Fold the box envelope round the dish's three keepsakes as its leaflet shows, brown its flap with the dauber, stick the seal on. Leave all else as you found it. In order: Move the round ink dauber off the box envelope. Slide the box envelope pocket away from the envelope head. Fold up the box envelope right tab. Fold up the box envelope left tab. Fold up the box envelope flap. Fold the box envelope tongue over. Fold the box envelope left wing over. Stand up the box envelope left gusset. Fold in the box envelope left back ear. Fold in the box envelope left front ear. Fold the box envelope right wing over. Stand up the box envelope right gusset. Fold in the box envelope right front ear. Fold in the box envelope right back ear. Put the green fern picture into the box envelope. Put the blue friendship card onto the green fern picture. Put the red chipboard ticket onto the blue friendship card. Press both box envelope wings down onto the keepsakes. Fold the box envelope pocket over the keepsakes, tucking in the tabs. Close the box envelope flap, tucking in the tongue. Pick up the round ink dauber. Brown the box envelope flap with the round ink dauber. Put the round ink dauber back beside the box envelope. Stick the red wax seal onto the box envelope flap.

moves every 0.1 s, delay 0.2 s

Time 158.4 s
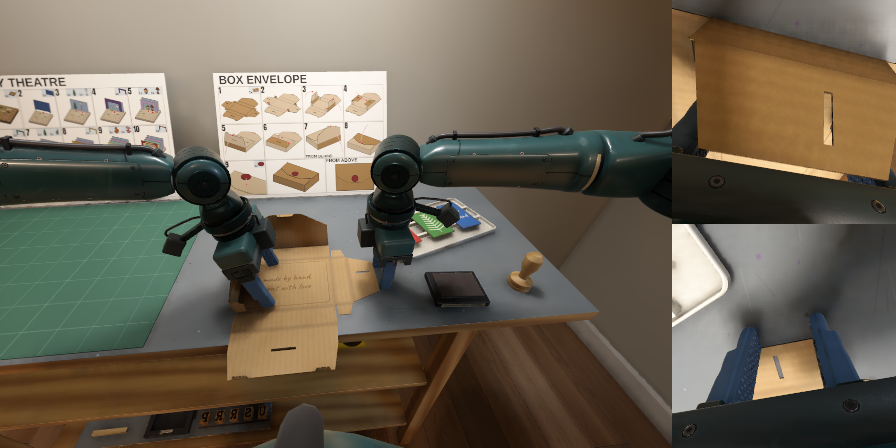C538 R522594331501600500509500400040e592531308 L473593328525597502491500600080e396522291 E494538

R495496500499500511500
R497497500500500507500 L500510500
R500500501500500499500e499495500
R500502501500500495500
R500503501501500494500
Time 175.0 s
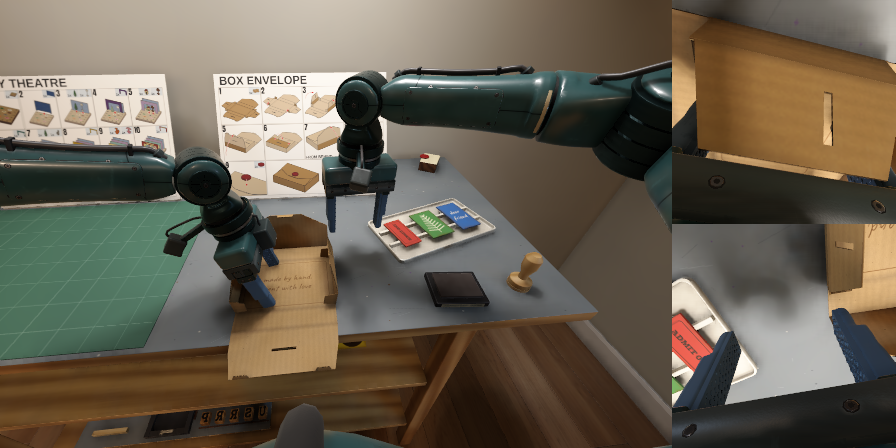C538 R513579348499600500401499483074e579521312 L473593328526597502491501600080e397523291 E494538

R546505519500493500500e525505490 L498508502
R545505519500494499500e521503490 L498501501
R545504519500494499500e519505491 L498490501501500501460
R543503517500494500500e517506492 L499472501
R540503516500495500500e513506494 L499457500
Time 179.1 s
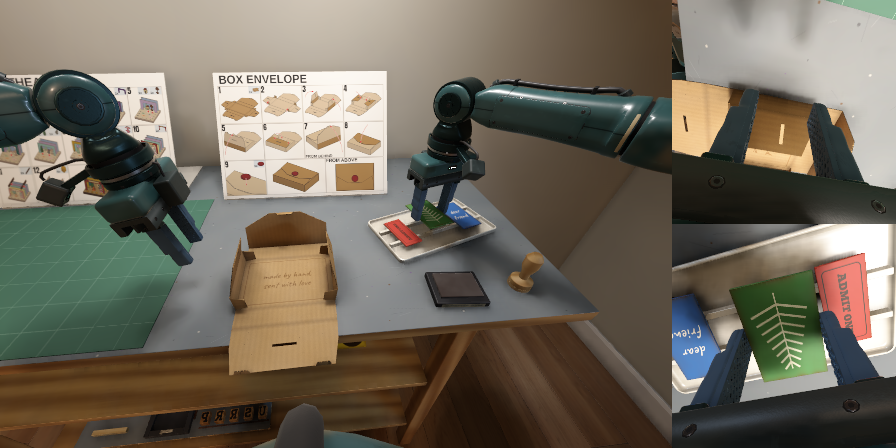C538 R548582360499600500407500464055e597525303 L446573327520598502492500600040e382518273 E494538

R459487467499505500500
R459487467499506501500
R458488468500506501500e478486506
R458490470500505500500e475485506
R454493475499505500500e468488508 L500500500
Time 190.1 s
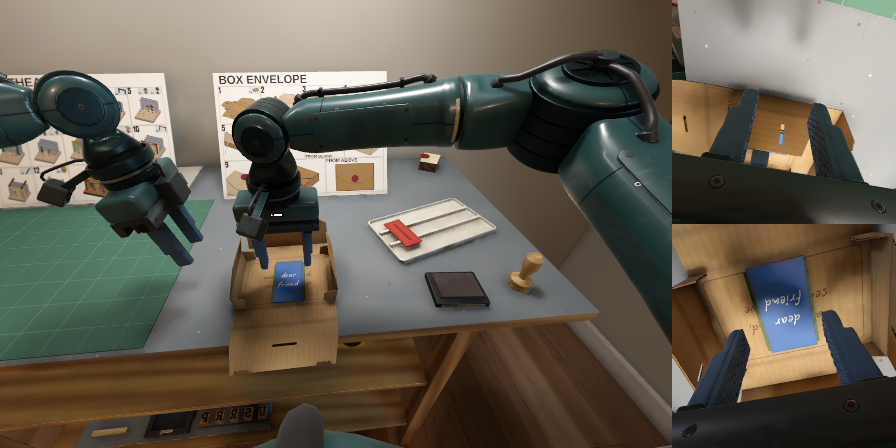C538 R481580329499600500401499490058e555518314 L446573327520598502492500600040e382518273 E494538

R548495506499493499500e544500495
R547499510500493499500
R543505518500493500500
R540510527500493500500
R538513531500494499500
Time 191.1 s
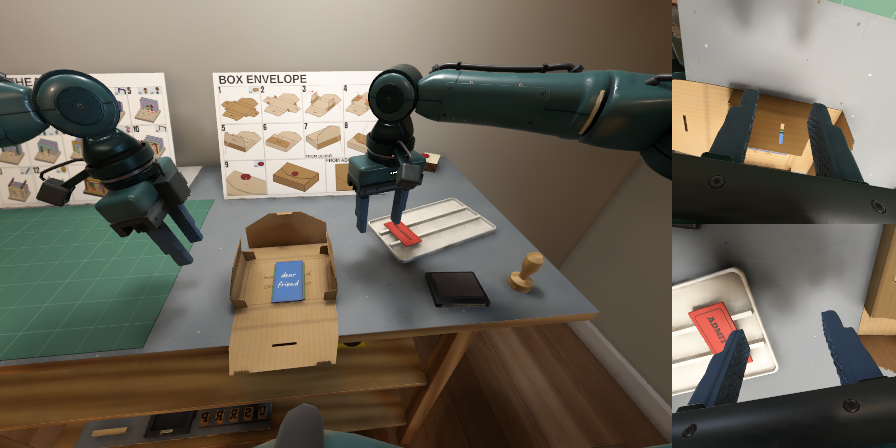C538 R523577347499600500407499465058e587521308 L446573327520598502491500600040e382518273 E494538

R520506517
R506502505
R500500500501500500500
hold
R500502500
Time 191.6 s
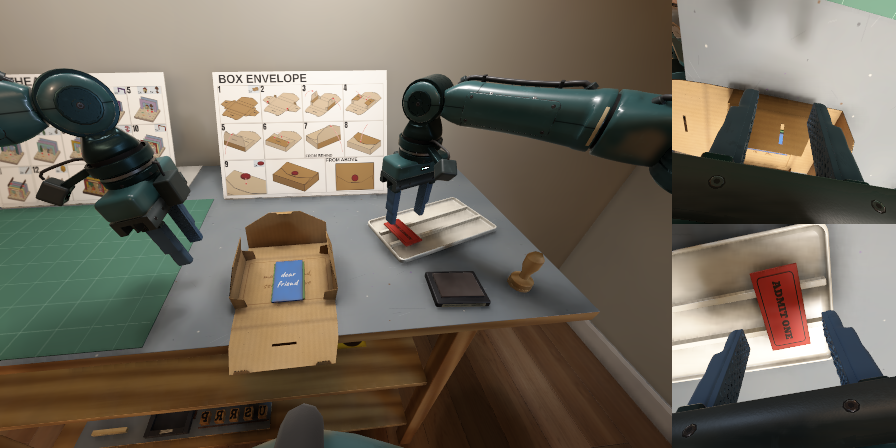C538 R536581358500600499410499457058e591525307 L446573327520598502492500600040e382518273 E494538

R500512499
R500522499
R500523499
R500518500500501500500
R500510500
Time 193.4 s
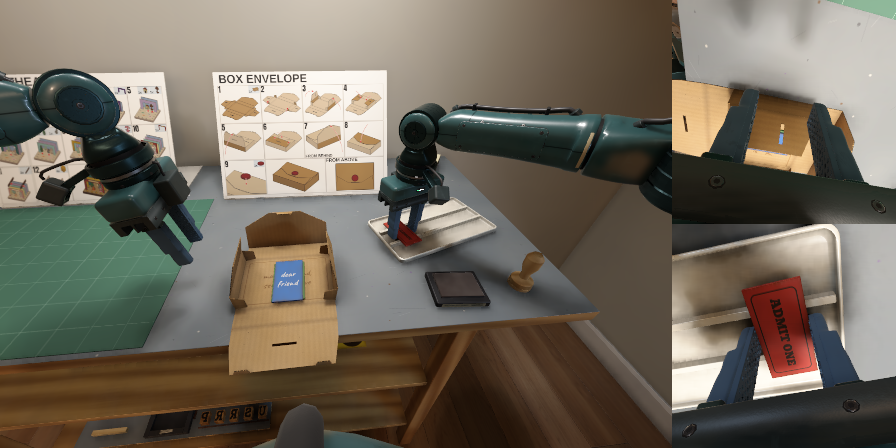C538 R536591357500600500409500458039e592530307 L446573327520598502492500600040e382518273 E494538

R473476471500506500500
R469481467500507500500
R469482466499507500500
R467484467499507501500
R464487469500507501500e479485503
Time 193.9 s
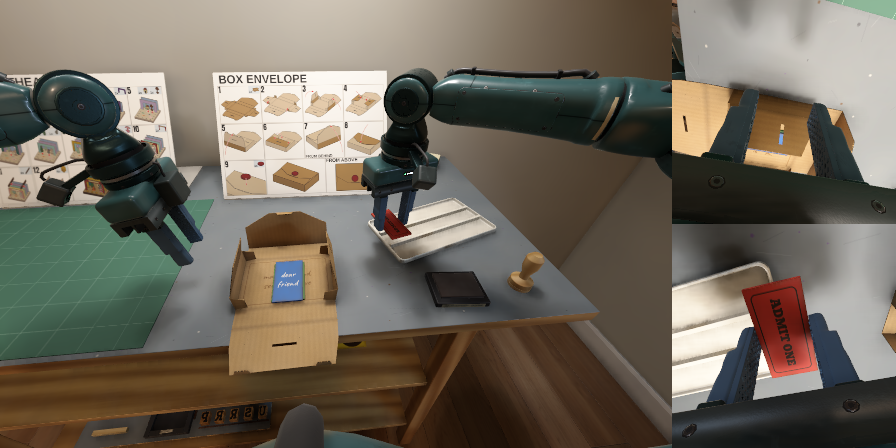C538 R525577346500600501406500467039e590521307 L446573327520598502492500600040e382518273 E494538

R459492476500507500500
R454497482499507500500
R452501488499507501500
R452505492500507501500
R452506494500507500500e455497504
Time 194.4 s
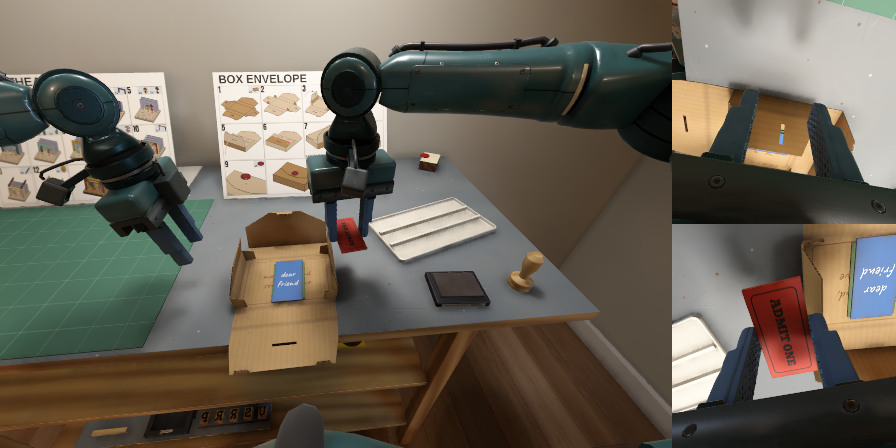C538 R503571331500600500402500480039e575515310 L446573327520598502492500600040e382518273 E494538

R457506495501506500500
R474503497
R492502499500501501500
hold
hold
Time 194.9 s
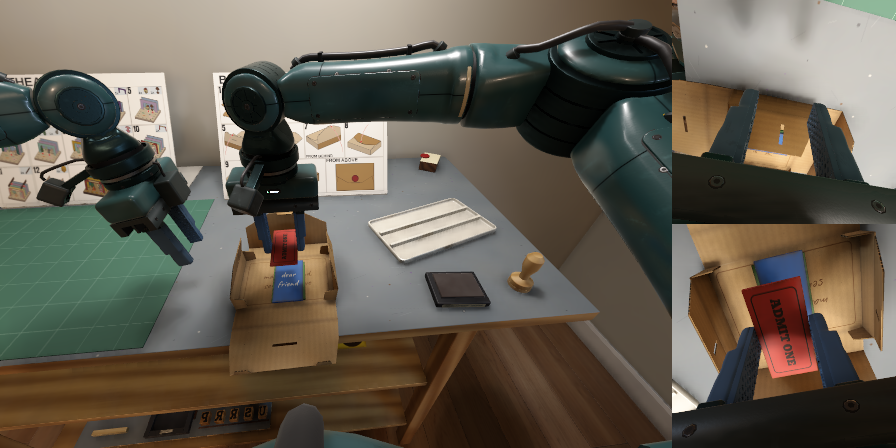C538 R481574328500600500400500491039e554514312 L446573327520598502491500600040e382518273 E494538

R500515500
R500531501
R500536501
R500532500
R500525499
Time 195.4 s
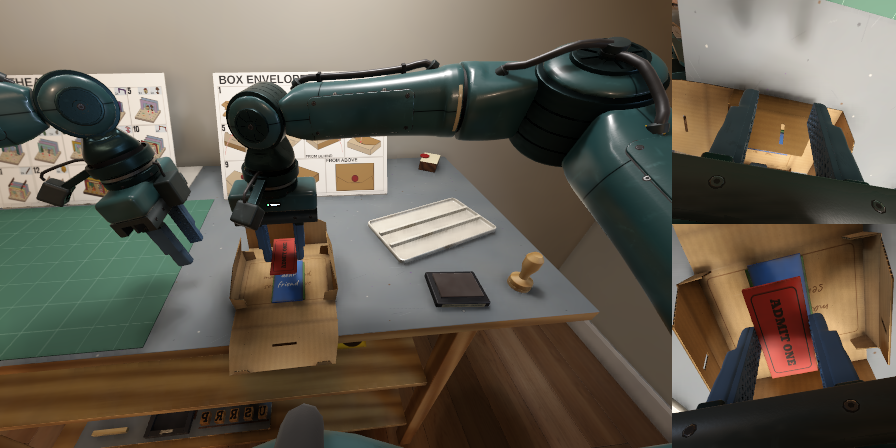C538 R481581329500600500400500491039e554518314 L446573327520598502492500600040e382518273 E494538

R500516500500500500514e499504501
R500507500500500500509
hold
R500500500
hold
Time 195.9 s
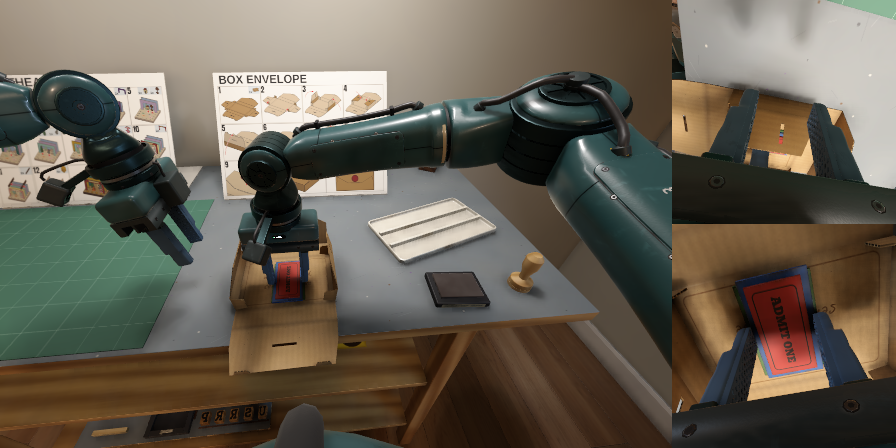C538 R481592328500600500400500491049e554523315 L446573327520598502491500600040e382518273 E494538

hold
R501482500 L502501500500500499500
R501465500500498500500 L504503500
R500459500502489502500 L504504500501500498500
R500464501503480503492 L505505500501500498500
R504472501503472503500 L506505500500500498500
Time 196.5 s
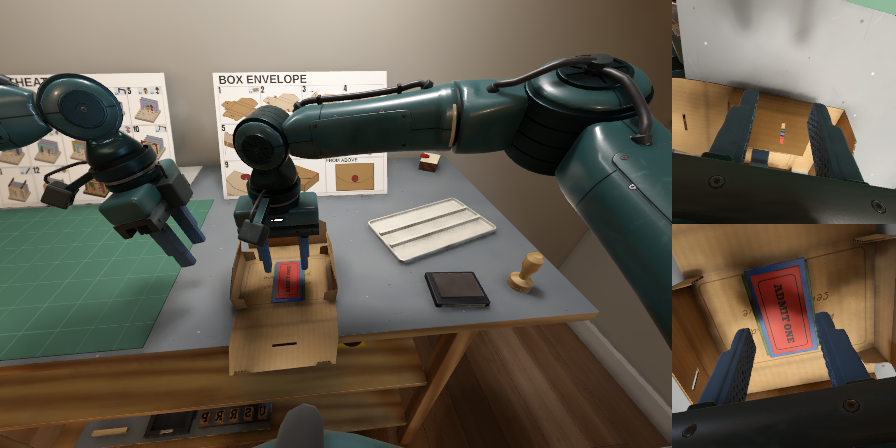C538 R481582328499600500401499488048e554520314 L447574327521598502492500600040e382519274 E494538

R509479502503467504500e519495498 L506505500500500498500
R516488502504466505500 L505504500500500497500
R521494502504466505500 L505504500
R525499503504466504500 L505504500500500498500
R527502504504466504500 L505504500501500498500
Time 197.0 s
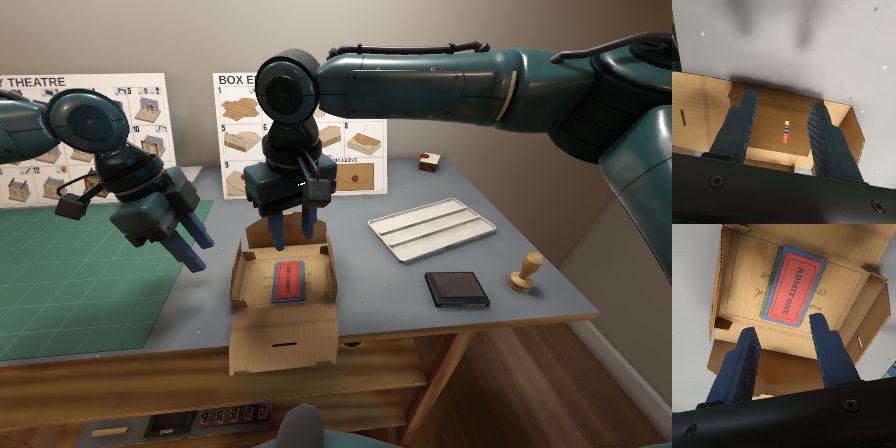C538 R486570329489599504424494436040e564516313 L450577327526597502491500600040e381520274 E494538

R527503504504466505500e535514495 L504504500501500498500
R527503504504466505500e534513493 L503503500
R527505503504466504500e532515492 L503502500500500499500
R525508502504467504500e528517492 L503503499500500499500
R518517501502477505500 L503503499500500499500
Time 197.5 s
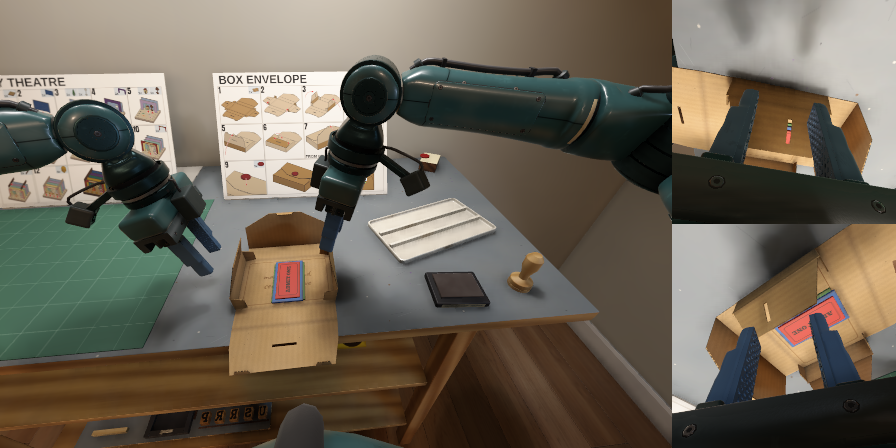C538 R501571331478597501479496402040e583524310 L452578327529596503492499600040e381522274 E494538

R511525501501488506500 L502502500500500499500
R506518501500495504500
R502506500500499502500
R500500500
hold
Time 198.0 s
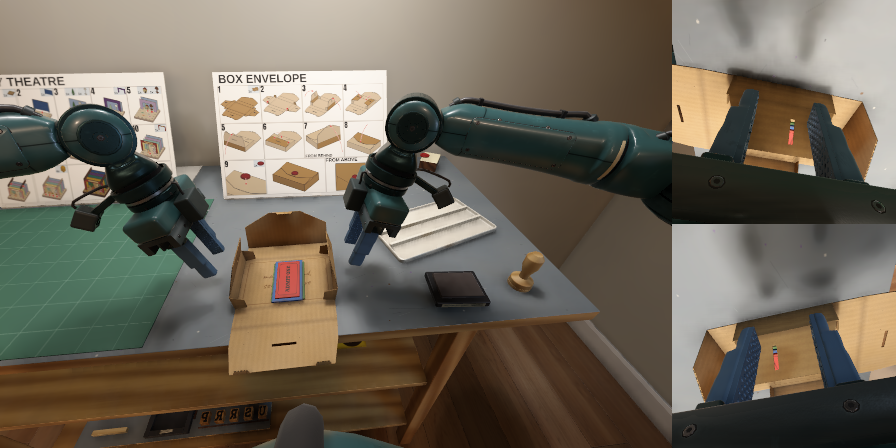C538 R508579331469595496509499400040e595533307 L453579326530595503492500600040e381522275 E494538

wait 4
L500499499
hold
L500500500
hold
R494501500 L504501501
R483501500 L511501501
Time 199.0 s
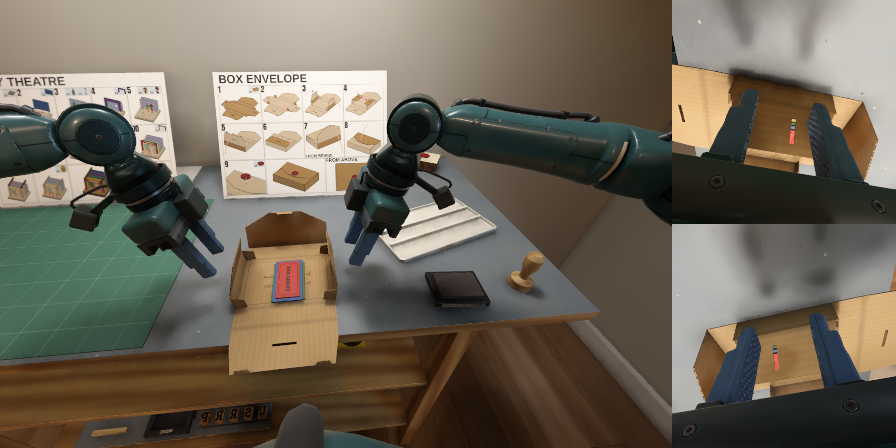C538 R508579331469595497509499400040e595534306 L453579326530595503492500600040e381522275 E494538

R476503499 L517503502e509494510
R476505498 L521505502
R478509498 L522508502
R481512498 L520511502
R483514498 L516514502
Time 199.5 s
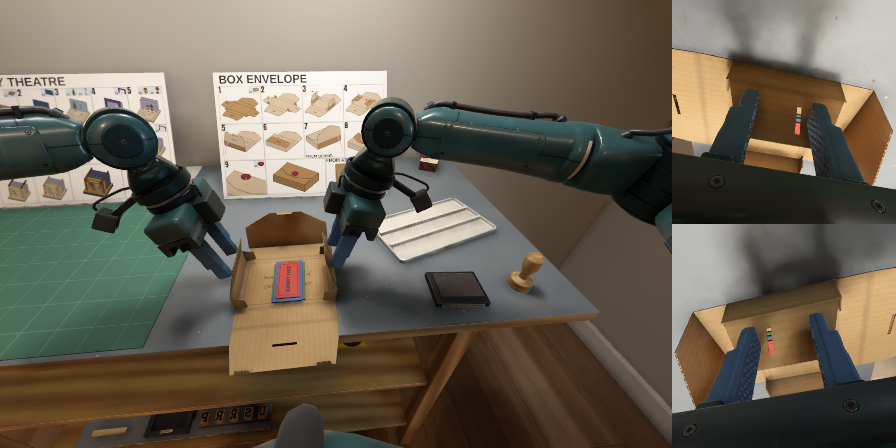C538 R499581331469595497509499400040e588534310 L460581327530595503492500600040e385521279 E494538

R487514499e489503504 L513515502
R493513499 L508514501
R499511500 L501511500
R504509500 L495508499
R506505501 L493505499
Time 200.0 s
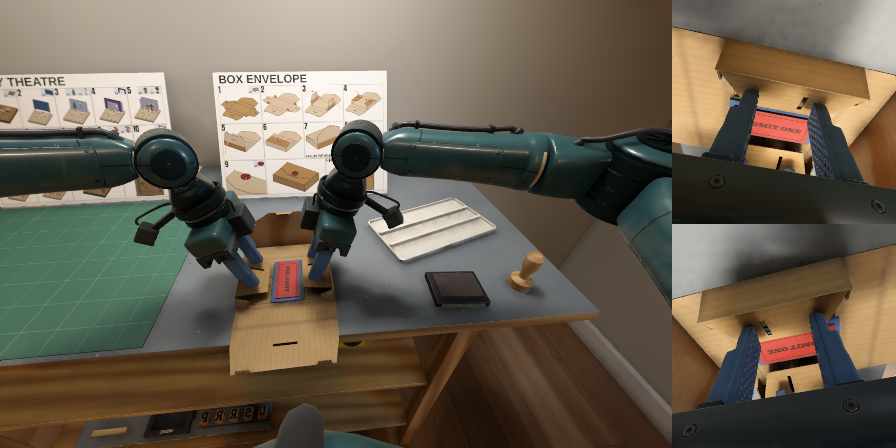C538 R491588330469595497509500400040e581536313 L468587328530595503491500600040e390522285 E494538

R506503501 L495503500
L498502500
L499501500
hold
hold
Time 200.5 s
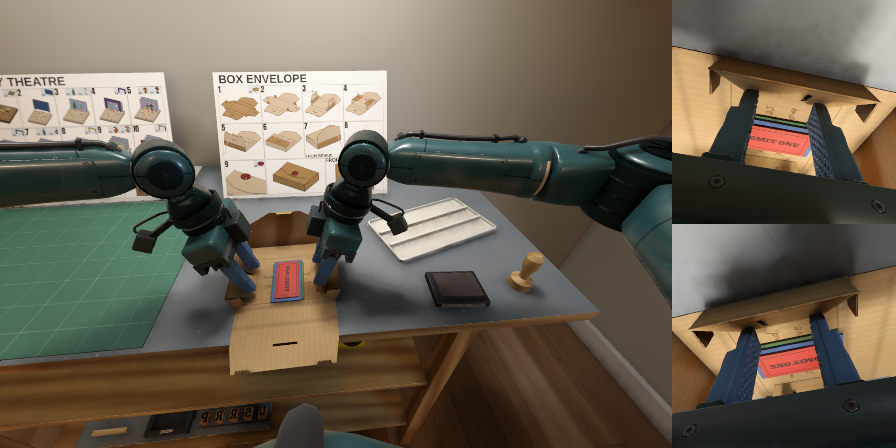C538 R493590331469595497509500400040e583537312 L466590327530595503491500600040e389524284 E494538

hold
R496500500 L504499501
R492499499 L508499501
R492497499 L508498501e505496504
R496494500 L504494501e503494501
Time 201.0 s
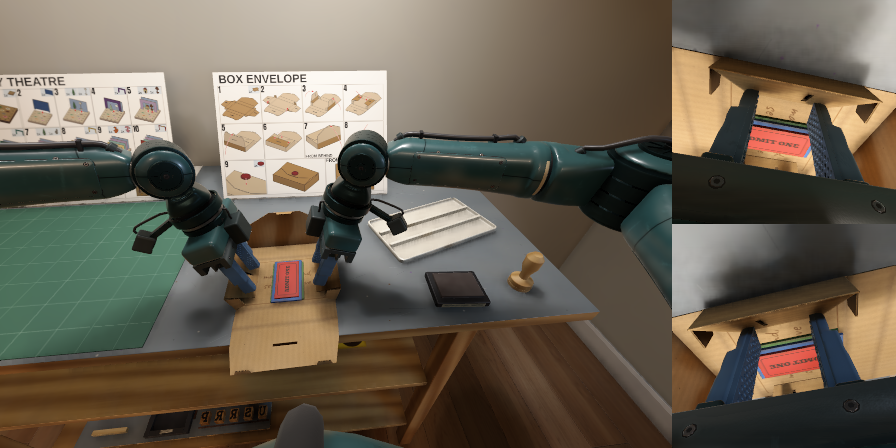C538 R493590331469595497509500400040e583537313 L466590327530595503491500600040e389524284 E494538

R501484500 L499483500e499492496
R505472501 L495473499e496490492
R505467501 L496467499e497488492
R504468500500502499500 L499468500500502499474e500488495
R515481497498514497500 L505480502499511499500
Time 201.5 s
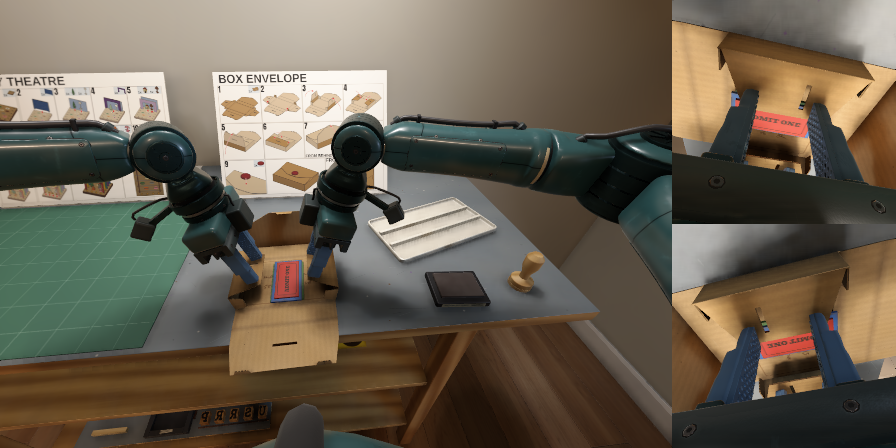C538 R492583330469595497509500400040e581534313 L467583328530595503491500600040e390520284 E494538

R527493495496526496500 L509492503499520499500
R533499493495532495500 L512497503499525499500
R530501490495533494500e520487488 L511497504499525499500
R523501484495534494500 L510498504499525499500
R516502477495534494500 L510499504500525499500
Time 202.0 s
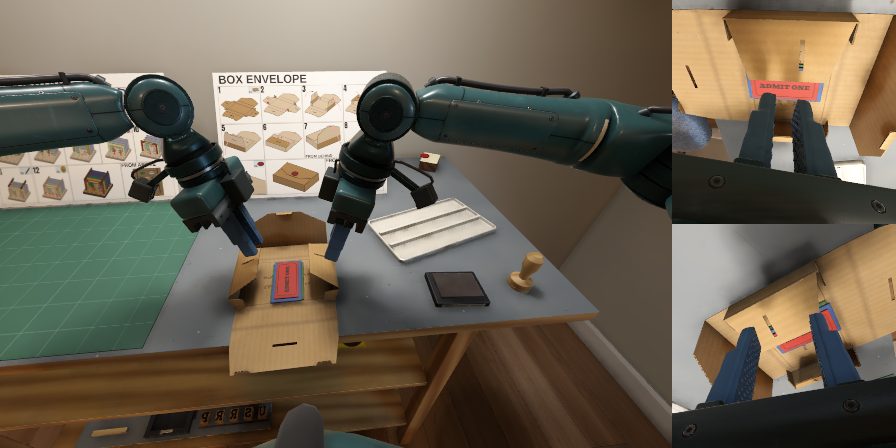C538 R502574328474597502476495403040e589528309 L470573328531595494517501599014e393519287 E494538

R510503471495534494500 L509500505500526499500e519503515
R505504466495534494500 L508501505499525499500e521502515
R501504464495535494500 L508502505499525500500
R500504464494535494500 L507502505499525499500
R497505467494534495500e482484502 L506504505499525499500
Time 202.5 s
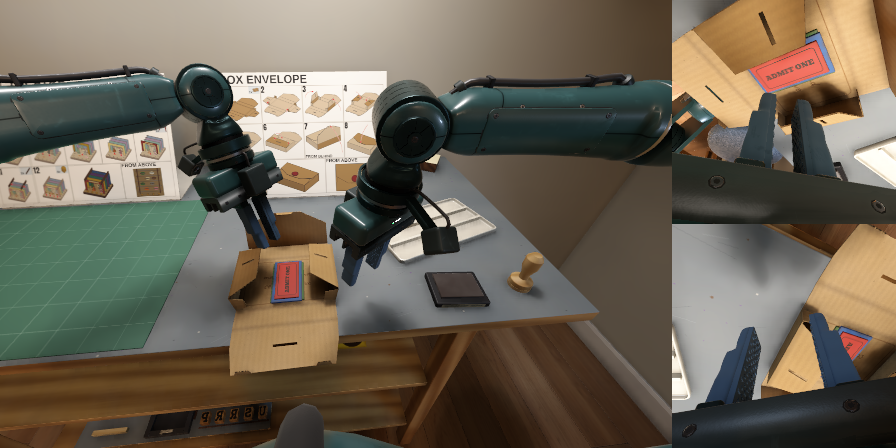C538 R510576315488599505422494438040e592520305 L475573331526594478561501579014e404522295 E494538

R491507469495531495500 L505505505500525499500
R480511470497520497500 L504506504500526499500
R469516472 L502507503500525499500e518505508
R463518475 L502509502499525499500e518504507
R461518479 L500511501499523499500e515505506
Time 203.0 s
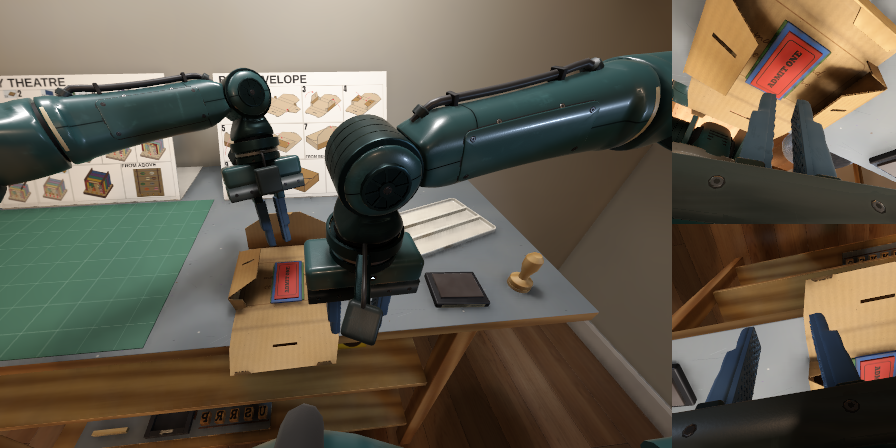C538 R505580296499600500400500490040e579513308 L478575334514593467592501540014e416526302 E494538

R462518481 L500518501500515500500
R467516484 L500523500
R481509491 L500516500500501500500
R494503497
R499500500
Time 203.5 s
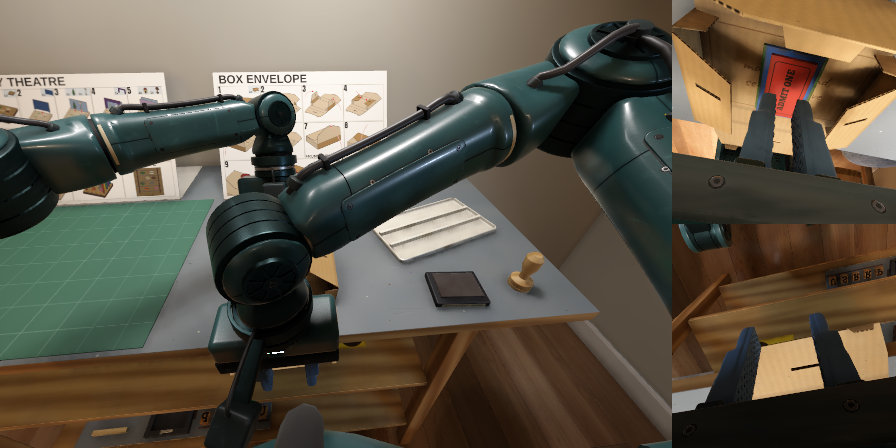C538 R485589285500600500400500491040e553515312 L479583334503593463600500509014e422530304 E494538

L500500500
R500500501 L500502500
R500504502502500500500 L500510501
R500509503504500500500 L500519501
R500511503505500501500 L500521501
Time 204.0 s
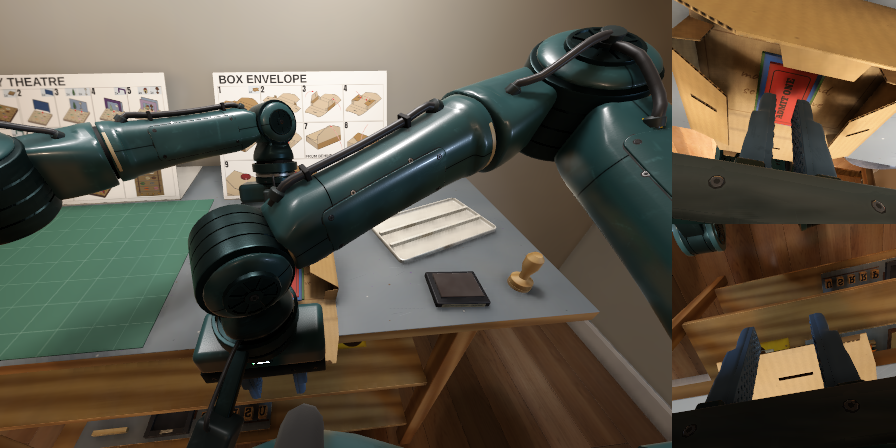C538 R484590285499600500400499491040e551515313 L479585334503593463600500509014e422531305 E494538

R501511503505500501500 L500517501
R501510503505499501500 L500511501
R500510505506500501500
R499507511511500501500e489489494 L500511501500499500500
R498502515514500501500
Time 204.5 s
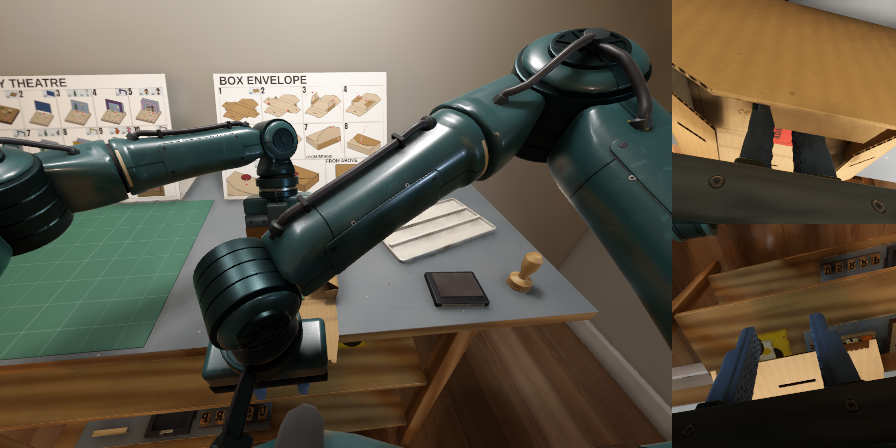C538 R484596286498600509400499490040e549515313 L479591335503593463600500509014e422535306 E494538

R498494511510500501500
R500488505
R500484507
R499483509
R499484511
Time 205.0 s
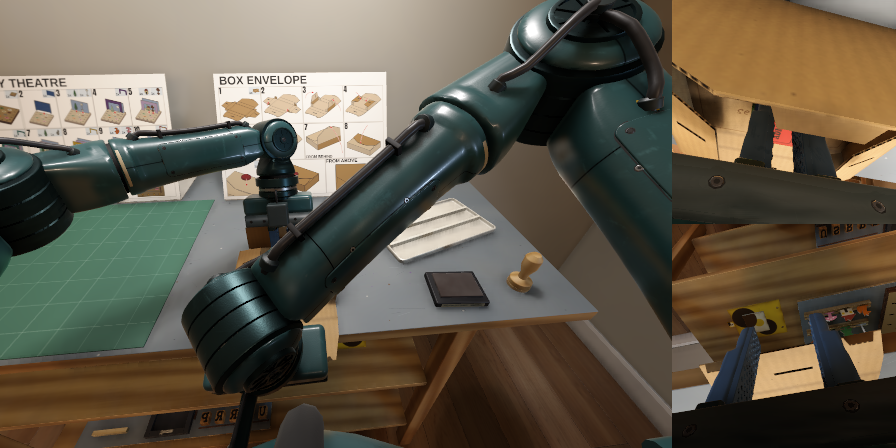C538 R483595291497597526400499490040e545510310 L479591335504593463600500509014e422535306 E494538

R499485514
R499487515
R498489515
R498491516497500500500
R498495517493500499500
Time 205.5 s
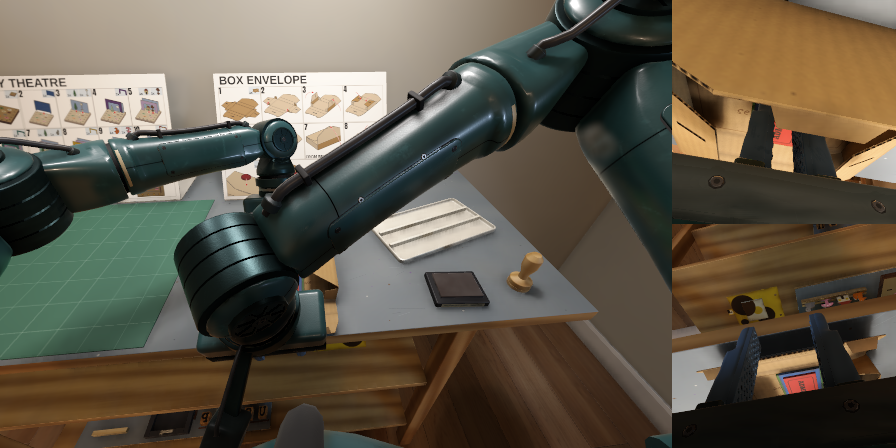C538 R483586295497597526400499490040e550507309 L479591335504593463600500509014e422535306 E494538

R499501519488501498500
R499508519484500498500
R499514516483500498500
R500518510484500498500
R500519503490500499500
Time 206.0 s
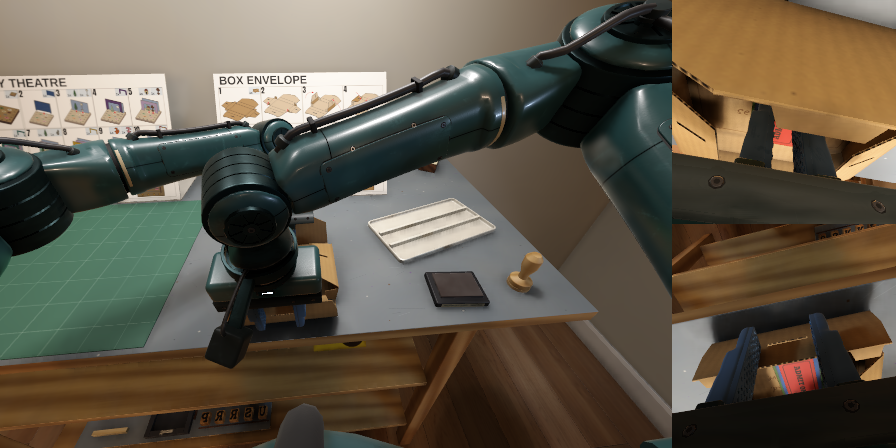C538 R482584304498600510400499490041e555513312 L479591335504593463600500509014e422535306 E494538

R500517499e498507502
R500515496
R500514496
R500509498
hold
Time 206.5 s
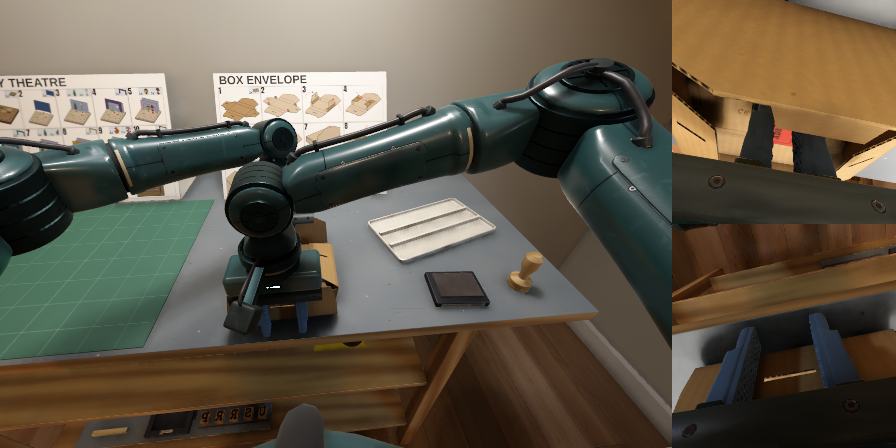C538 R482593305500600495400499491040e555521315 L479591335504593463600500509014e422535306 E494538

hold
R500502507
R500501513499499500500
R500499512500499500500
R500496506502500500500
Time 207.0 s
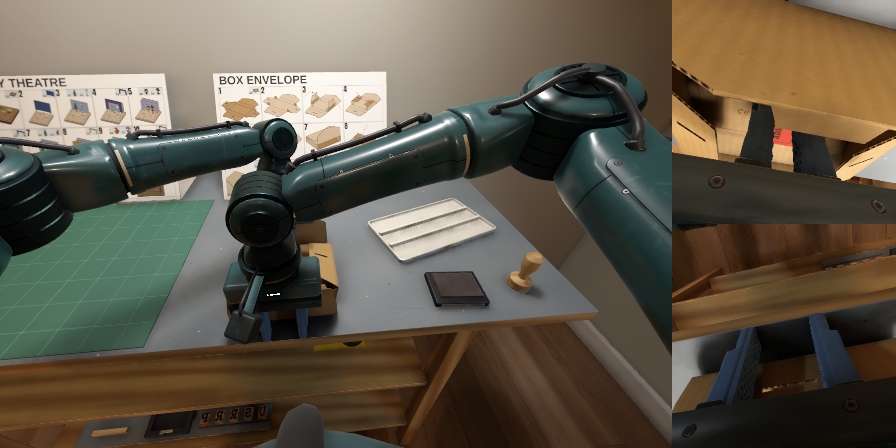C538 R482594305500600495400500491040e555522315 L479591335504593463600500509014e422535306 E494538

R499494506504500501500
R499493506504500501500
R499492506505500501500
R499492507507500501500
R499494511511500501500
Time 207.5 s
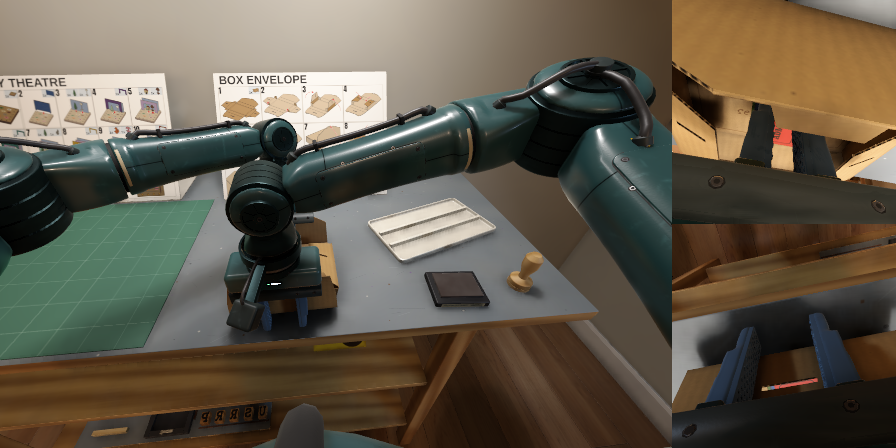C538 R482592308499600499401499490040e555520315 L479591335504593463600500509014e422535306 E494538

R499495514514500501500
R499497514511500501500
R499497512506500501500
R500494502
R500491493e500490496
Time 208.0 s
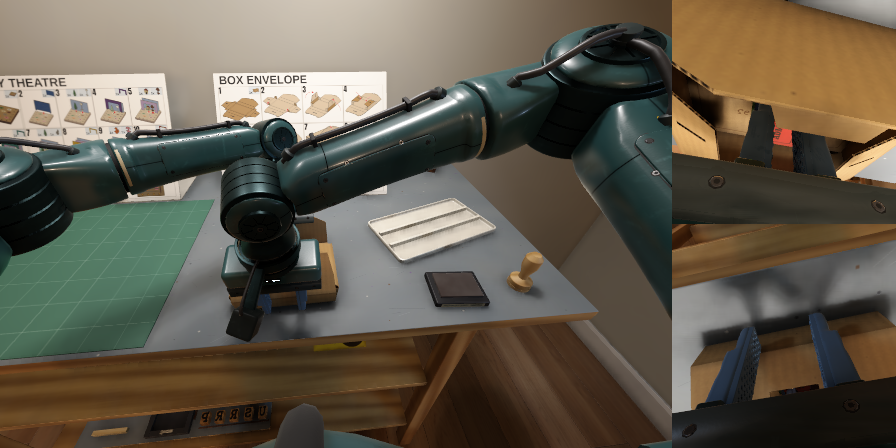C538 R482589313498598519401500490040e555514313 L479591335504593463600500509014e422535306 E494538

R501490491
R500491496
R499494506
R499498514
R499500515498500500500
